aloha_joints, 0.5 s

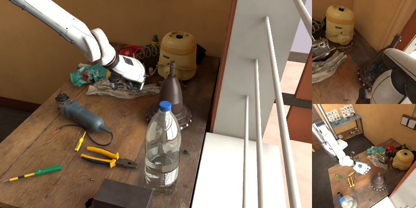R joints 15 40 85 39 48 -73, 754 -23 921, -10 30 -95, 96 27 -2, 5, tips 24 47 154, 25 87 157, 9 61 105, -14 57 94, -30 56 85. Torso joints 534. Base. Camera 711 -999 1511, 14 81 -56, 99 -15 3
[0.257, 0.703, 1.482, 0.688, 0.841, -1.278, 0.04, 0.024, 0.047, 0.154, 0.025, 0.087, 0.157, 0.009, 0.061, 0.105, -0.014, 0.057, 0.094, -0.030, 0.056, 0.085, 0.534, 0.000, 0.000, 0.000]

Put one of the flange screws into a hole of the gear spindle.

[0.268, 0.933, 1.442, 0.914, 0.768, -1.529, 0.04, 0.024, 0.048, 0.154, 0.025, 0.086, 0.156, 0.009, 0.062, 0.105, -0.014, 0.057, 0.094, -0.030, 0.056, 0.085, 0.534, 0.000, 0.000, 0.000]
